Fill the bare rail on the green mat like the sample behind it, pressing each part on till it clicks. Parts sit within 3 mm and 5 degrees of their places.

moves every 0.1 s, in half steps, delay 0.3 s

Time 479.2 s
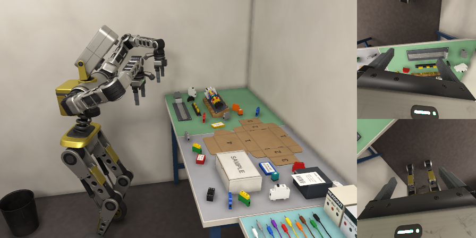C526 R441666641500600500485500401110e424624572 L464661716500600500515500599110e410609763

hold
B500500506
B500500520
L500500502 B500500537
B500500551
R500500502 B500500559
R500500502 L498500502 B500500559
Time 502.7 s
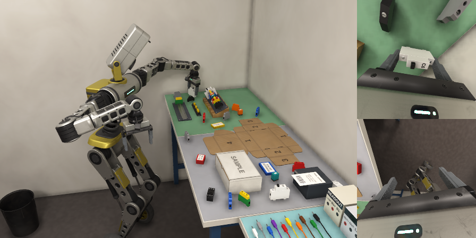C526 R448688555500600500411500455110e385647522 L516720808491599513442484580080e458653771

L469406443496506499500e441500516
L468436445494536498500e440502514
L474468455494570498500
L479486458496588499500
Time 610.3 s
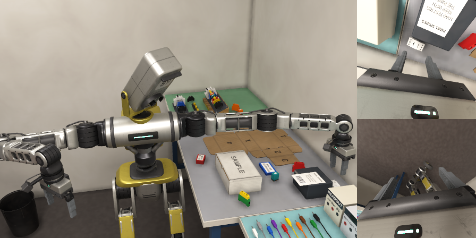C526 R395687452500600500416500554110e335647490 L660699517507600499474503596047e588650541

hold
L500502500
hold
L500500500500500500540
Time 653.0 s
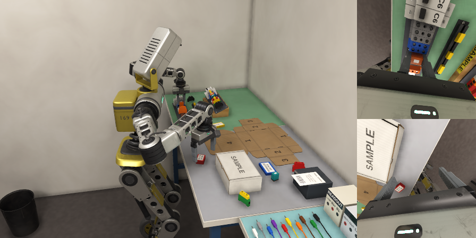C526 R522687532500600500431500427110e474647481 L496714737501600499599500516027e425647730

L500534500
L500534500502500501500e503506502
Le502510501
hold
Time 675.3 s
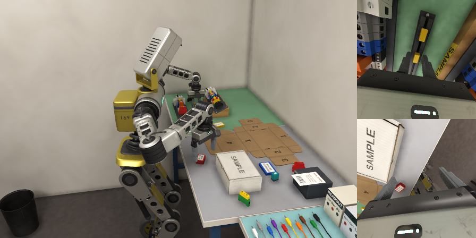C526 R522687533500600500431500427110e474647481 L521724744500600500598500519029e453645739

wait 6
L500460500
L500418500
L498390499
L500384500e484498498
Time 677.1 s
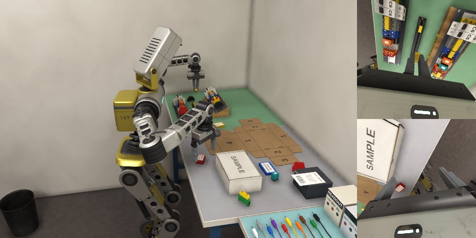C526 R522687533500600500431500427110e474647481 L521691744500600500598500519011e449644738

B500500513
B500500522
L499500502 B499500531
R502500501 B499500540
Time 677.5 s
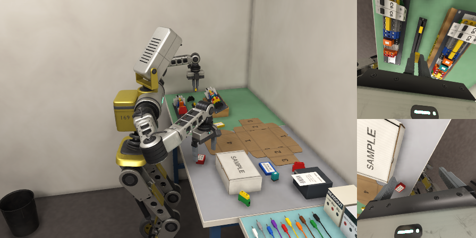C526 R524687534500600500433500426110e476647482 L519691745500600500598500521011e447644738

L497500500 B499500547
B500500554
B500500561
L499500501 B499500566
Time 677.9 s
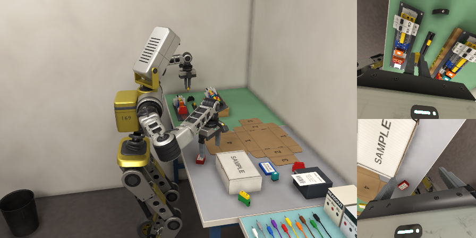C526 R531687542500600500440500420110e486647484 L504691751500600500595500530011e437644738

L498500501 B499500571
R498500501 B499500575
B499500577
B499500578
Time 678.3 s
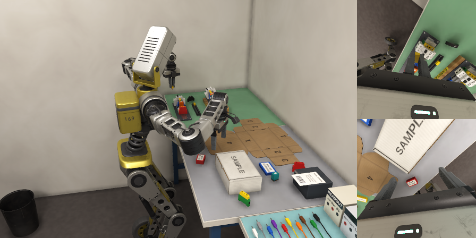C526 R542687560500600500457500410110e508647494 L475691760500600500588500548011e413644734

B499500579
B499500579
B499500577
B499500574
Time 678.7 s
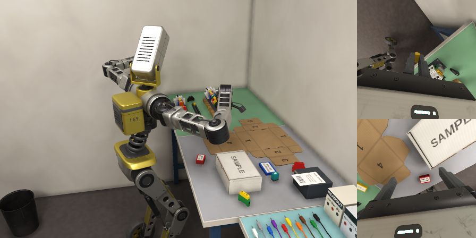C526 R550687584500600500480500402110e534647512 L438691763500600500574500568011e384644722

B499500571
B499500566
B499500560
B499500554
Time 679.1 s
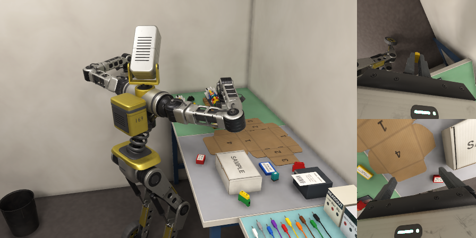C526 R553687612500600500506500400110e558647542 L398691755500600500553500585011e353644699

B499500547
L502500500 B499500539
B500500530
R502500498 B500500521
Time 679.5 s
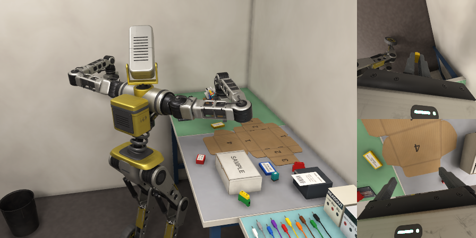C526 R550687630500600500523500403110e567647562 L373691745500600500538500592011e339644682

L502500502 B500500513
R500500498
hold
hold
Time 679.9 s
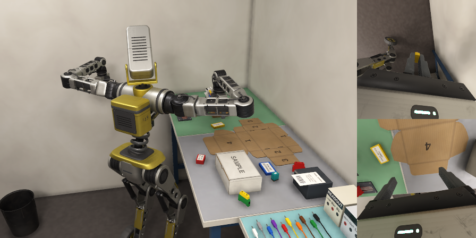C526 R549687637500600500530500405110e570647570 L364691739500600500531500595011e334644674

hold
hold
E491500
E469500
E439500
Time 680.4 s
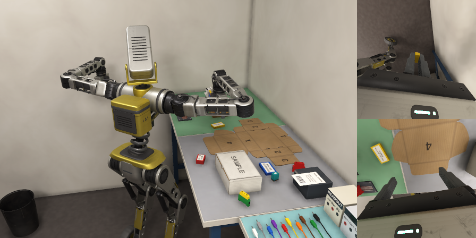C526 R549687637500600500530500405110e570647570 L364691739500600500531500595011e334644674

E407500
E379500
E359500
E349500
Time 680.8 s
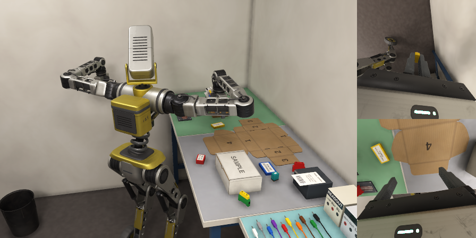C526 R549687637500600500530500405110e570647570 L364691739500600500531500595011e334644674

E349500
E360500
E379500
E407500
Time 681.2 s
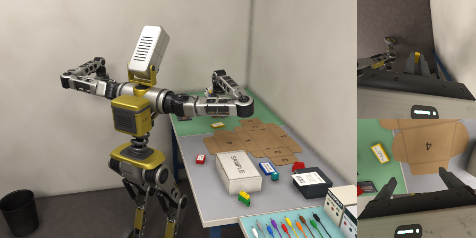C526 R549687637500600500530500405110e570647570 L364691739500600500531500595011e334644674

E441500
hold
hold
hold
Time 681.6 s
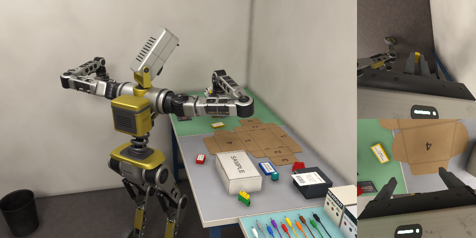C526 R549687637500600500530500405110e570647570 L364691739500600500531500595011e334644674

hold
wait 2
L538500501500510500500
L578500500500518500500
L604500500500524500500
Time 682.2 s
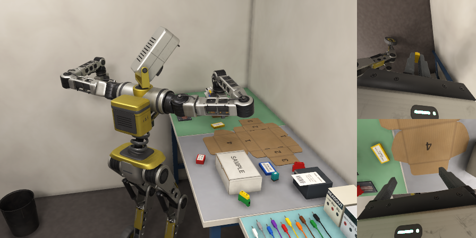C526 R549687637500600500530500405110e570647570 L364691739500600500531500595011e334644674

L614500500500528500500
L618500501500528500500
L618500501501528498500
L619500499501528498500
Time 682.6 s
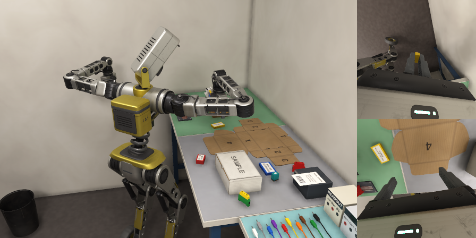C526 R549687637500600500530500405110e570647570 L382691740500600500545500589011e339650686

L619500499500528500500
L618500501500528500500e588524569
L618502501500528500500e589500561
L621500500501528498500e586480551
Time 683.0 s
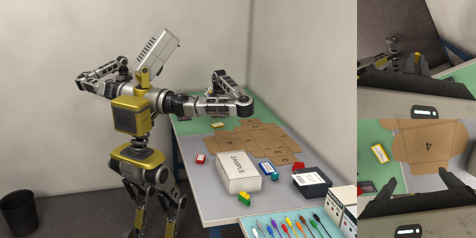C526 R549687637500600500530500405110e570647570 L405691740500600500561500579011e349657699

L619498499501528498500e589474544
L619500499501530498500e593478537
L619502499501528498500e598478530
L618500501501528498500
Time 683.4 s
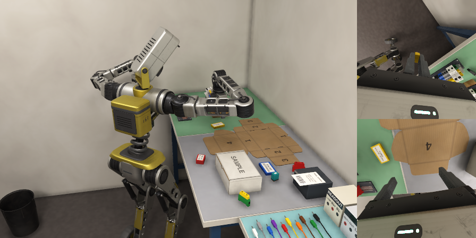C526 R549687637500600500530500405110e570647570 L435691741500600500579500562011e374656716

L616500500500530500500
L614502500500542500500
L612504501501550498500
L612516501501534498500
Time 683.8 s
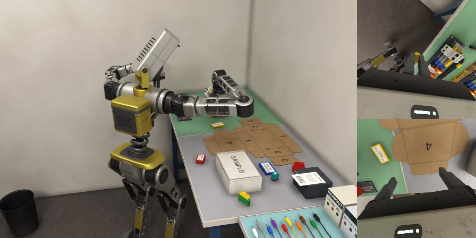C526 R549687637500600500530500405110e570647570 L461691742500600500590500543011e398653722

L606532501
L576546501
L540552501
L515536501
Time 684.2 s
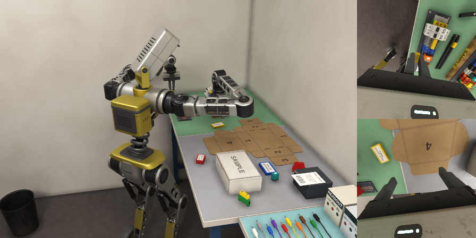C526 R549687637500600500530500405110e570647570 L483692743499600500598501517011e416652721

hold
hold
hold
L499516502
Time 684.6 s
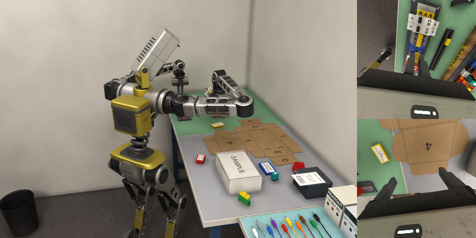C526 R549687637500600500530500405110e570647570 L495701743500600500599500517011e428656718

L499532502
L499534502e494510500
L500528500
L500520500
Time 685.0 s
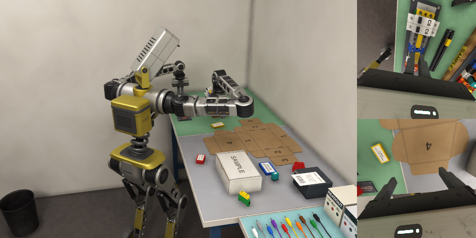C526 R549687637500600500530500405110e570647570 L494704743500600500599500517011e427656718

L500516500
L500510500
hold
hold
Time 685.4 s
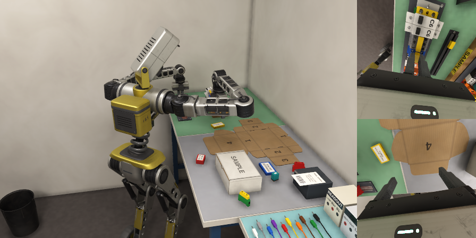C526 R549687637500600500530500405110e570647570 L494709743500600500599500517011e427659718

hold
L500508500
L500516500
L500518500
L498524499
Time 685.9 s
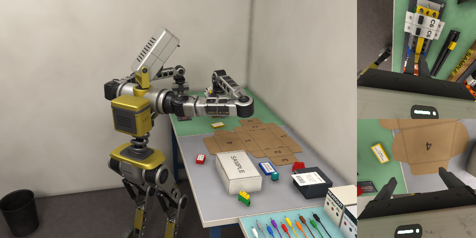C526 R549687637500600500530500405110e570647570 L494711743500600500599500517011e427660718

L498534499
L498542499
L498544499
hold
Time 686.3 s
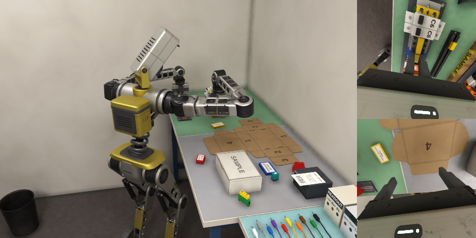C526 R548687637500600500530500405110e570647570 L494712743501600501599499517011e427660718

hold
L498522499
L498502499
L498498499
hold
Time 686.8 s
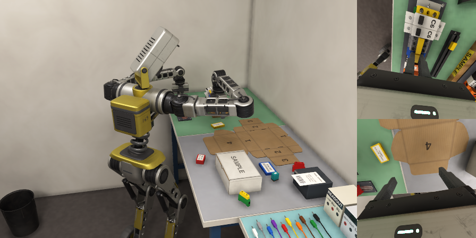C526 R548687637500600500530500405110e570647570 L494712743501600501599499517011e427661718

hold
hold
R526506473500518500500 L498498499500500500510
R553510446500538500468 L498490499
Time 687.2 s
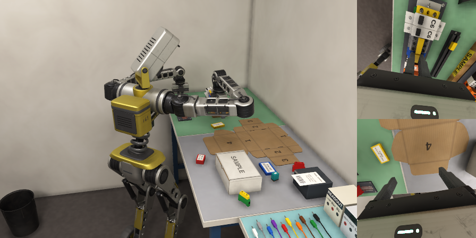C526 R549687637500600500530500405110e570647570 L494712743500600500599500517011e427661718

R570514427500550500500 L499460497
R578516421500554500500 L494426498
R582516418500556500500 L474408491e475452512
R582516416500558500500 L447410481
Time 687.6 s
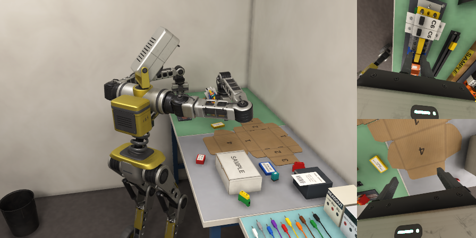C526 R556689630500600500511500401086e568650563 L494710743500600500599500517021e426660718

R580516416498558499500 L419434472497502501500
R582516418499558497500e465516462 L398460464497506501500e392480517
R582516418499558497500e472516471 L389484461500508500500e382486512
R582516416500558500500e478508479 L386496458500506500500e384500500
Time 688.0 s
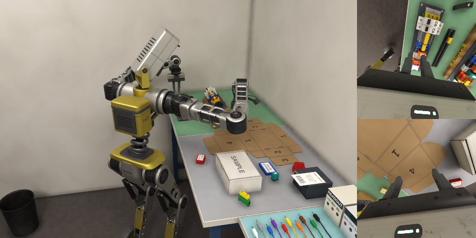C526 R577693610499600500462500407078e556655543 L483689739500600500599500516021e415651721

R582516418500558500500e486504486 L386502458497506501500e382508491
R583516419498558499500e494498494 L386504458497506501500
R583516419499556497500e500498500 L385504460497504501500
R583516419499556497500e511500510 L385502460497504501500
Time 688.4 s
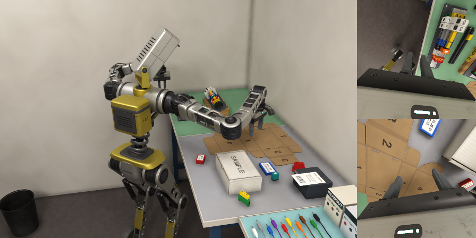C526 R594696594499600501430500429078e551658539 L462687731501600501599499512021e395649722

R585516422499558497500 L386500458499506502500
R585516422499558497500 L389502459499506502500
R582516423500556500500 L408502466497504501500
R579514426500554500500 L431502474497504501500
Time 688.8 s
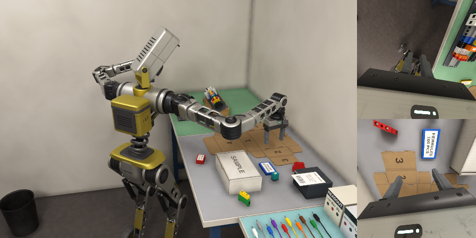C526 R612700576499600500406500466078e551658539 L437687721501600501600499508021e370651714

R569512437499546497500 L460502486
R554510453499534497500
R534506476499520497500
hold
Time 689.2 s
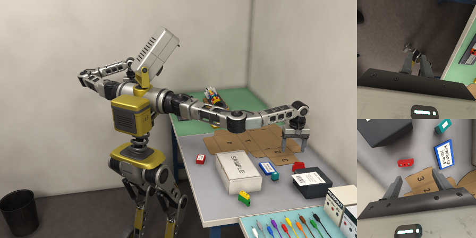C526 R631703557499600501401499512078e560654549 L418687714500600500600499505021e350651700

hold
hold
L500500500
hold
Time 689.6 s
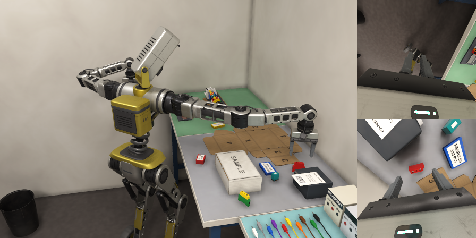C526 R635704554500600500402500521078e563653554 L418687714500600500600500505021e350651700

hold
R501500503
hold
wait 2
R501528498500498500500
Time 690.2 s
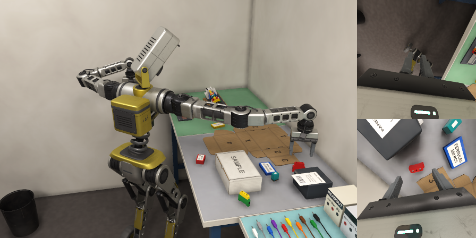C526 R636704554500600500402500520078e563653554 L418687714500600500600500505021e350651700

R501558498500496500500
R501574498499496502500
R502576501
R500566500
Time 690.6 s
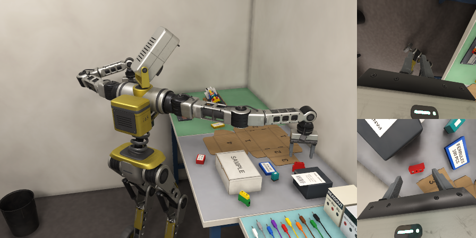C526 R636710554500600500402500519078e564653554 L418687714500600500600500505021e350651700

R501550498
R501526498501500498500
R500508500
hold
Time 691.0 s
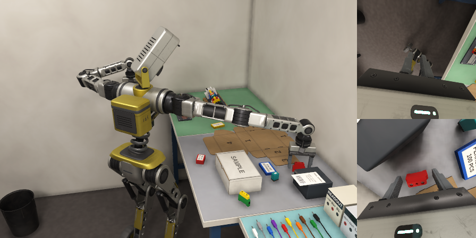C526 R636724554499600500402499518078e565654558 L418687714500600500600500505021e350651700

R500500500500500500460
R499500502500500500460
R500500500500500500460
R500500500500500500490
